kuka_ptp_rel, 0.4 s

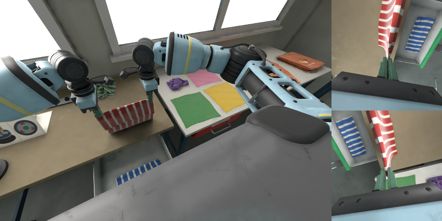R joints 108 29 -86 92 90 -92 -25, 515 -123 1022, 1 3 -100, 100 -4 1, 7. L joints 107 22 -85 87 86 -97 -28, 520 101 1021, 1 6 -100, -100 4 -1, 2. Torso joints 471. Base. Head -25 50. Camera 140 -32 1385, 58 -27 -77, -42 -91 0

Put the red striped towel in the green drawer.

R: PTP_REL {A1 1.42, A2 1.69, A3 2.41, A4 10.40, A5 2.74, A6 -1.83, A7 8.25}
R: GRIP(4.6)
L: PTP_REL {A1 1.93, A2 5.45, A3 1.61, A4 12.86, A5 3.74, A6 -3.14, A7 8.38}
L: GRIP(3.0)
